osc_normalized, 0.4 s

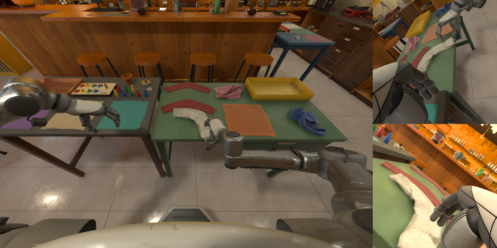R 550 -126 853, 36 7 -93, 91 18 37, 54, tips 13 16 134, 25 86 135, 7 86 135, -12 87 132. L 461 342 1000, 0 0 -100, -50 87 0, 69, tips 12 -8 134, 25 -94 135, 7 -93 135, -11 -94 131. Base. Head 0 50. Camera 131 1 1414, 64 0 -77, 0 -100 0

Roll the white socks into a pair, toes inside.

[-0.073, -0.011, -0.086, 0.046, -0.243, 0.002, -0.21, -0.003, -0.018, 0.000, 0.000, 0.019, 0.000, 0.000, 0.019, 0.000, 0.000, 0.019, 0.000, 0.000, 0.000, 0.000, 0.000, 0.000, 0.000, -0.34, 0.000, 0.000, 0.000, 0.000, 0.000, 0.000, 0.000, 0.000, 0.000, 0.000, 0.000, 0.000, 0.000, 0.000, 0.000, 0.000, 0.000]
